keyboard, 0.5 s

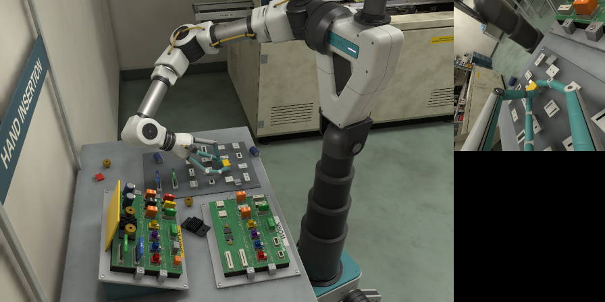R -14 851 1045, 78 57 26, -54 82 -19, 27, tips 0 17 188, 20 12 201, -18 9 200. Base. Camera 892, 0 61 79, 100 1 0

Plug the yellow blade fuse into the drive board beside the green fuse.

> d1 r4 i1 e1 x15
